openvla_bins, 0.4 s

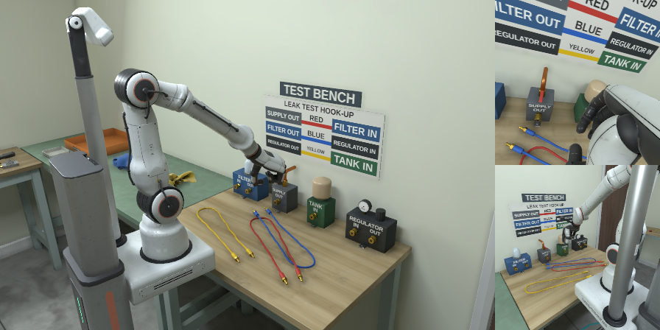R 77 77 1610, -6 80 59, 94 -16 31, 10, tips 24 43 153, 25 87 155, 9 62 103, -14 57 92, -30 56 83. Base. Camera 874, -3 -93 -37

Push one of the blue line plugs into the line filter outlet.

125 136 143 103 127 118 25 128 127 129 128 131 129 128 128 130 128 128 129 128 127 129 128 128 128
